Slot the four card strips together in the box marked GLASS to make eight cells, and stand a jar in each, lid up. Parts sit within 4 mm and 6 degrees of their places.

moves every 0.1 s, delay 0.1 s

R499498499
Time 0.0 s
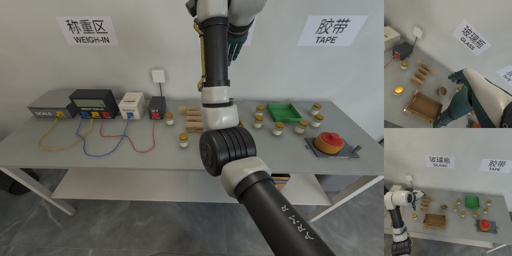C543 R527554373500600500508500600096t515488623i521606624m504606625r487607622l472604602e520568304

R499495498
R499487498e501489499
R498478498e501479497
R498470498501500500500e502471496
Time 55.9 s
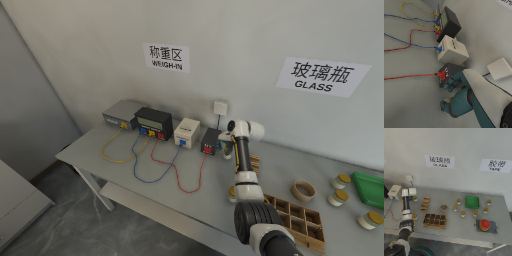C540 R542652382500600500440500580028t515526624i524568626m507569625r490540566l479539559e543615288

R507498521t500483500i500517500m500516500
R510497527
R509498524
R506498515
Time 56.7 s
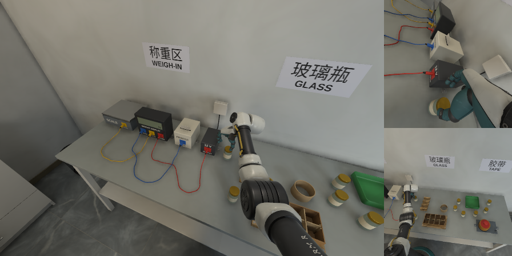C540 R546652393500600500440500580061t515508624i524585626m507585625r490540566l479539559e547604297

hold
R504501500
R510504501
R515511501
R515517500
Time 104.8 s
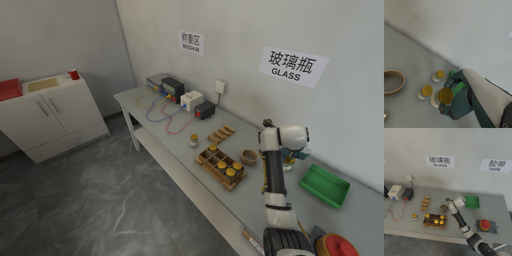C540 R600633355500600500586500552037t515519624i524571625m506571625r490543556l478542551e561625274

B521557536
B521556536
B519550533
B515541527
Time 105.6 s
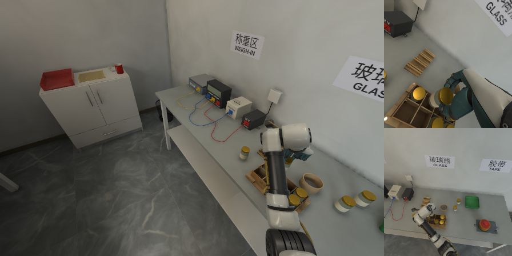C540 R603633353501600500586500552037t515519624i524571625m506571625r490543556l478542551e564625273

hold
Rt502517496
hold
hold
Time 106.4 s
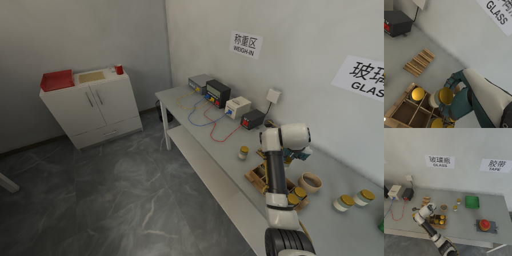C540 R602634354500600500586500552038t515519624i524571625m506571625r490543556l478542551e562625275

R498507499
R498512499
R499513498
R499517498
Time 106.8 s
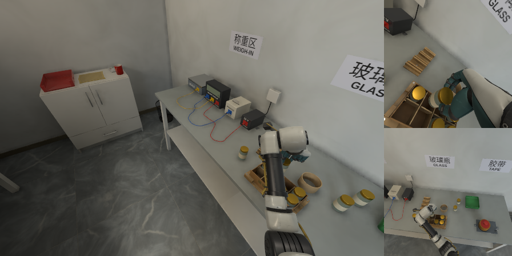C540 R602638354500600500586500552038t515519624i524571625m506571625r490543556l478542551e561626273

R499519498
R499516499501500500500
R499511500
R499510499
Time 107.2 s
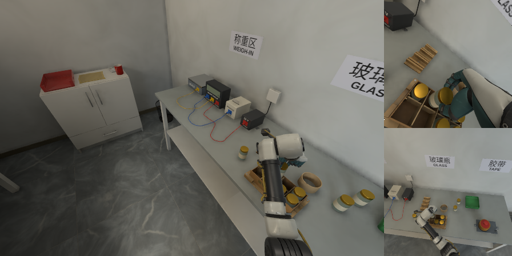C540 R602645354500600500586500552038t515519624i524571625m506571625r490543556l478542551e561628270

R498512499
R499515499
R499518499
R499520499
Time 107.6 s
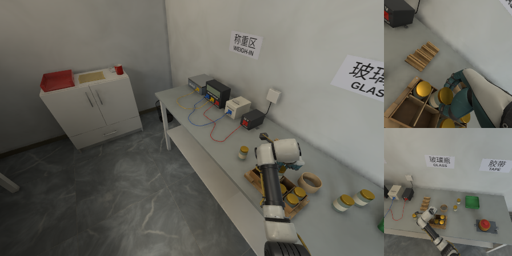C540 R602651354500600500586500552038t515519624i524571625m506571625r490543556l478542551e560629268

R499519499
R499514499
R499510499
hold
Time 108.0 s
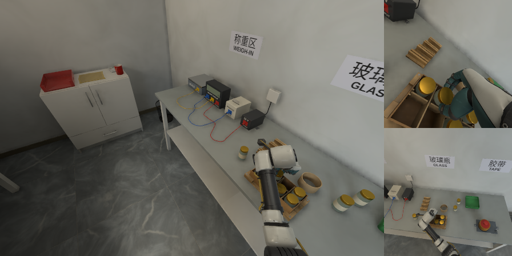C540 R602659354500600500586500552038t515519624i524571625m506571625r490543556l478542551e559630266

hold
R499498499
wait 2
R499499500t500509499i500495499m500496499
Rt501500500i500499500m500499500
Rt500498500i500502500m500502500
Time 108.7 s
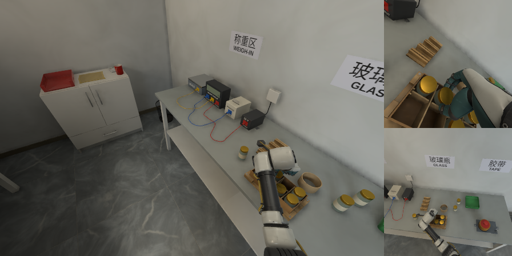C540 R602659354500600500586500552038t515518624i524571625m506571625r490543556l478542551e559630266

R499496499t500497500i500505500m500504500
R499487499t500491500i500512500m500513500r500499502l500499501
R502477498t500490500i500511500m500513500r500500504l501498504
R517469494t500495500m500509500r500499504l500499503
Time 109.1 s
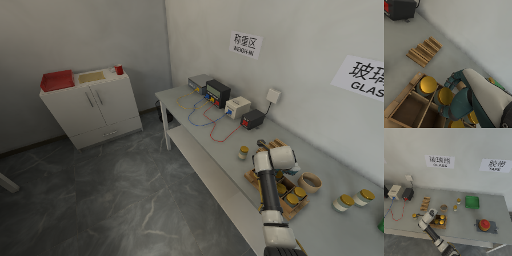C540 R602657354500600501586500552054t515511624i524580625m506580625r490542557l478542551e560630266

R534469489m500503500r500497504l501498505
R550477484r500497504l500500503
R557488482r500498504l500500503
R561496480r500500502l500500502
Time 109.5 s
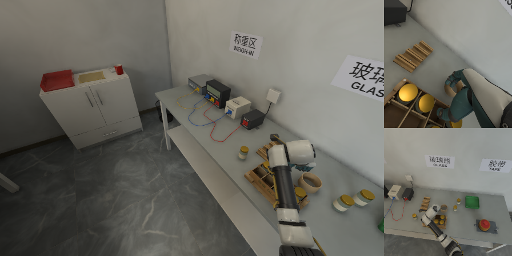C540 R614648351500600501586500552062t515508624i524584625m506585625r490540562l478540556e571628265

R562498480r500500502
R562498480
R561497481500500499500r500501502l501500501
R561497481
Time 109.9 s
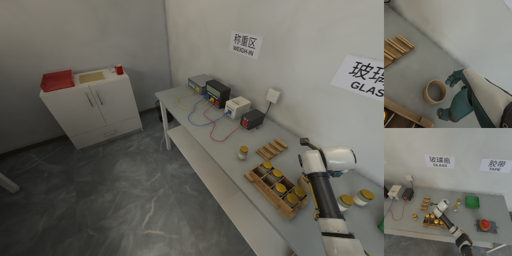C540 R638647343500600500586500552061t515509624i524584625m506585625r490539565l478540558e591621256

R561497481
R561498481l500499501
R561499480
R559500481
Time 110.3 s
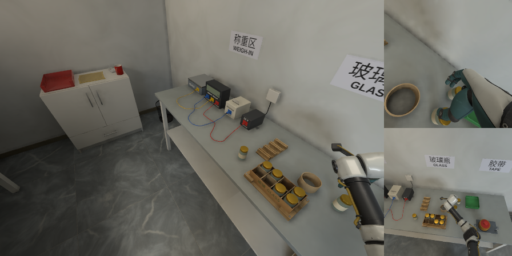C540 R662647336500600500586500552061t515509624i524585625m506585625r490540566l479539559e605612251

R552502483
R535507488
R517510494
R504508498
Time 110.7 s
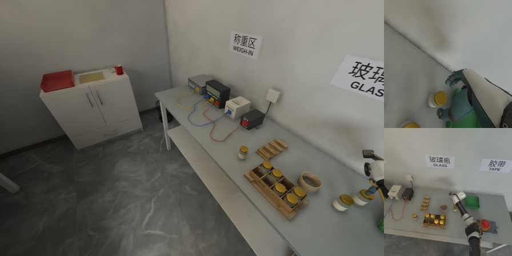C540 R683649329500600500586500552061t515509624i524585625m506585625r490540566l479539560e610604254

hold
hold
hold
R499505499t500506500i500495500m500495500
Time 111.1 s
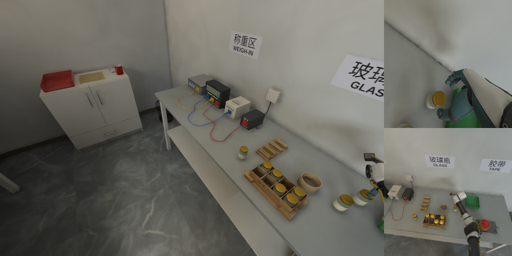C540 R684651329500600500586500552061t515509624i524585625m506585625r490540566l479539560e609604255

R499511498
R498515499i500495500m500495500
R498515499t500504500i500495500m500495500
R498513499500500500500t500504500i500495500m500495500
